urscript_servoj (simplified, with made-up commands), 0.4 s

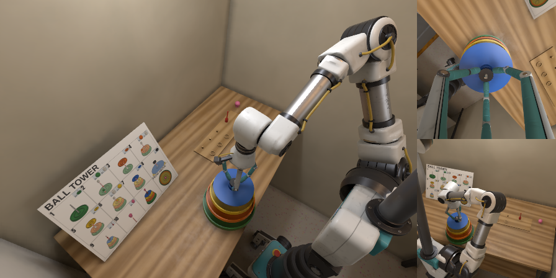R joints 151 7 -107 121 136 -61 147, 377 106 193, 0 0 -100, 59 -81 0, 34, tips 0 -24 199, 19 12 200, -22 12 199. Torso joints 244. Base. Camera 191 453 862, 45 -47 -76, -68 -73 5
servoj([2.6373, 0.1268, -1.8737, 2.1147, 2.3790, -1.0697, 2.5596])
rq_move(205)
set_thumb([0.000, -0.024, 0.199])
set_index([0.019, 0.012, 0.200])
set_middle([-0.022, 0.012, 0.199])
set_torso([0.244])
set_base([0.000, 0.000, 0.0000])

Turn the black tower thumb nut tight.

servoj([2.4504, 0.1960, -1.7286, 2.1356, 2.2180, -1.2203, 1.8252])
rq_move(189)
set_thumb([0.000, -0.030, 0.199])
set_index([0.025, 0.015, 0.199])
set_middle([-0.025, 0.015, 0.199])
set_base([0.000, 0.000, -0.0001])
